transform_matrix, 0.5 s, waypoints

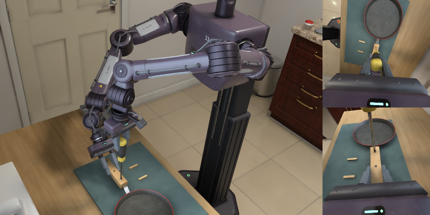R 564 91 55, -8 73 -68, 99 10 0, 30. L 558 154 240, 0 0 -100, 97 26 0, 29. Base. Camera 925 927 1042, -45 -67 -60, -86 51 7
right matrix: -0.069 0.995 -0.077 0.564 0.678 0.103 0.728 0.091 0.732 -0.002 -0.681 0.055; gripper: 0.030
left matrix: -0.260 0.965 -0.004 0.558 0.966 0.260 -0.003 0.154 -0.002 -0.005 -1.000 0.240; gripper: 0.029
base: 0.000 0.000 0.000

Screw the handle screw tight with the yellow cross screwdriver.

right matrix: -0.070 0.995 -0.074 0.564 0.678 0.102 0.728 0.091 0.732 0.001 -0.681 0.055; gripper: 0.000
left matrix: 0.774 0.634 -0.002 0.559 0.634 -0.774 0.000 0.153 -0.001 -0.001 -1.000 0.238; gripper: 0.000
